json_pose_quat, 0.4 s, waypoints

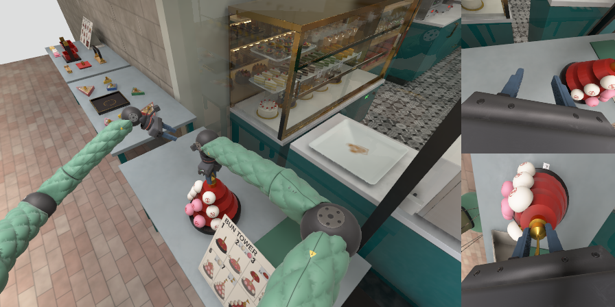R 804 156 249, 0 0 -100, 99 10 0, 29. L 914 460 287, 54 -54 -64, -71 -71 0, 56. Base. Camera 313 -254 998, 61 39 -69, 53 -85 -1
{"right": {"position": [0.804, 0.156, 0.249], "rotation": [0.002, -0.669, -0.743, -0.001], "gripper": 0.029}, "left": {"position": [0.914, 0.460, 0.287], "rotation": [0.164, 0.837, -0.344, 0.392], "gripper": 0.056}, "base": [0.000, 0.000, 0.000]}

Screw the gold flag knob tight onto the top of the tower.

{"right": {"position": [0.803, 0.158, 0.249], "rotation": [0.001, -0.922, -0.386, -0.001], "gripper": 0.000}}
